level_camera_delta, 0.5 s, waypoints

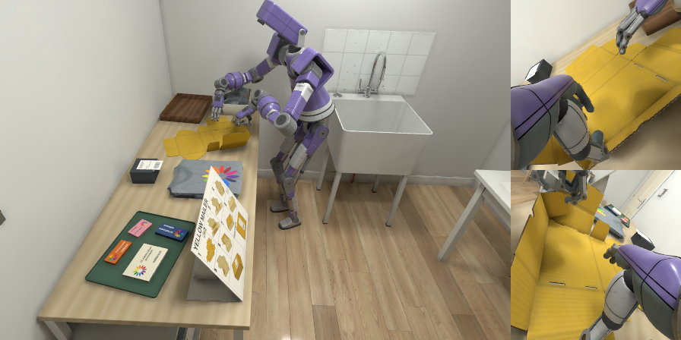R -205 933 1805, -2 99 -14, -13 -14 -98, 96, tips 15 -36 106, 22 130 107, 4 130 108, -13 131 104. L -53 901 1634, 0 100 1, 98 0 19, 21, tips 17 -22 106, 17 -72 108, 6 -43 75, -10 -40 66. Base. Camera 1796, 2 60 80, 100 -3 0

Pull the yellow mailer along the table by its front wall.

R500500500t500500500i500500500m500500500r500500500 L516546513493482521492t501494498i501507497m500500497r500500498 B500500500
